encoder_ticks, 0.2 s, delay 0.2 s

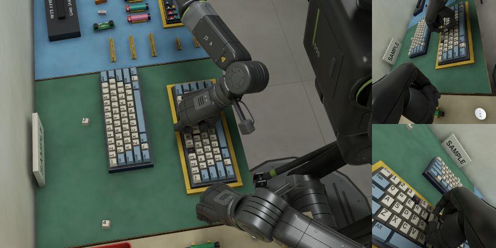R joints 89 11 -99 122 49 -106 106, 363 4 33, 0 -18 -98, 100 0 0, 4, tips 17 32 107, 18 59 108, 7 43 72, -9 41 64, -22 40 58. L joints 86 85 -87 129 99 -52 -21, 350 256 74, 0 0 -100, -50 87 0, 0, tips 21 -44 80, 17 -48 124, 6 -44 74, -10 -40 66, -23 -39 60. Torso joints 265. Base. Camera 499 738 1115, -9 -57 -82, -99 17 -1
3059,2168,919,3435,2604,844,3253,4,17,32,107,18,59,108,7,43,72,-9,41,64,-22,40,58,3028,3011,1059,3511,3171,1459,1815,0,21,-44,80,17,-48,124,6,-44,74,-10,-40,66,-23,-39,60,265,0,0,2048

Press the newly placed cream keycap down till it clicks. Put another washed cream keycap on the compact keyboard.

3052,2168,911,3431,2593,849,3255,4,17,33,106,18,58,108,6,43,72,-9,41,64,-21,40,58,3028,3011,1059,3511,3171,1459,1814,0,21,-44,81,17,-48,125,6,-44,74,-9,-40,66,-22,-39,60,265,0,0,2048
